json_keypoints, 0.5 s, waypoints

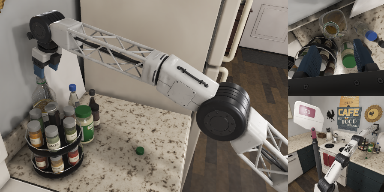R 1024 680 325, 21 14 -97, 55 -83 0, 62. Camera 144 801 816, 68 -45 -58, -50 -86 9
{"arm": {"points": [998.8, 663.4, 440.7, 1001.6, 714.0, 324.4, 1046.8, 645.6, 324.7]}}

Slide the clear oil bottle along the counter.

{"arm": {"points": [1016.2, 684.7, 394.7, 1019.3, 735.8, 278.7, 1065.0, 667.7, 278.9]}}
